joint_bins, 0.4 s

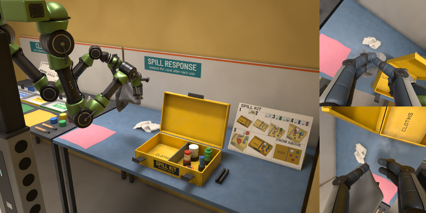R joints 18 4 125 29 -76 146, 559 -308 1163, 34 0 -94, -88 -35 -32, 19, tips 0 -16 145, 12 20 146, -12 21 146. L joints -44 25 109 -1 -74 147, 566 -169 1253, 54 0 -84, 36 -90 23, 0, tips 0 7 144, 12 0 145, -12 -3 146. Torso joints 796. Base. Camera -720 -1280 1736, 78 51 -38, 54 -84 -1

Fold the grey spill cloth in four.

128 128 128 128 128 128 77 128 128 128 128 128 128 128 128 128 128 128 128 128 128 128 0 128 128 128 128 128 128 128 128 128 128 128 128 128
